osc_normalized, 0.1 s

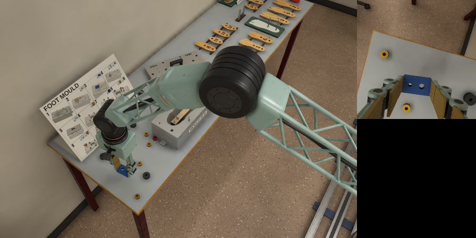R 965 212 85, 1 0 -100, 99 14 1, 57. Base. Camera 427 577 1187, 36 -50 -79, -81 -59 1

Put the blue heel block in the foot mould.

[-0.004, -0.081, 0.039, -0.002, -0.001, -0.117, 0.46, 0.000, 0.000, 0.000]
